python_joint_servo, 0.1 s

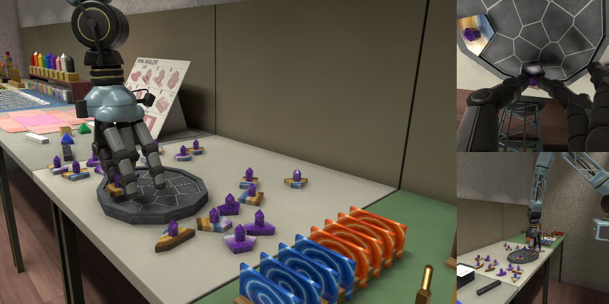R joints -21 44 -24 125 47 19 43, 572 -6 923, 0 -4 -100, 8 -100 4, 10, tips 0 -18 175, 30 95 177, 0 15 177, -30 94 176. Torso joints 647. Base. Camera 279 -646 1171, 65 70 -29, 74 -68 1
arm.servo_j([-0.374, 0.764, -0.420, 2.188, 0.822, 0.336, 0.756])
arm.gripper.move(0.010)
arm.move_thumb(0.000, -0.018, 0.175)
arm.move_index(0.030, 0.095, 0.177)
arm.move_middle(0.000, 0.015, 0.177)
arm.move_ring(-0.030, 0.094, 0.176)
torso.move(0.647)
base.move(0.000, 0.000, 0.000)

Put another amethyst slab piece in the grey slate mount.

arm.servo_j([-0.366, 0.775, -0.410, 2.184, 0.832, 0.328, 0.755])
arm.gripper.move(0.000)
arm.move_thumb(0.000, -0.004, 0.170)
arm.move_index(0.030, 0.094, 0.177)
arm.move_middle(0.000, -0.005, 0.168)
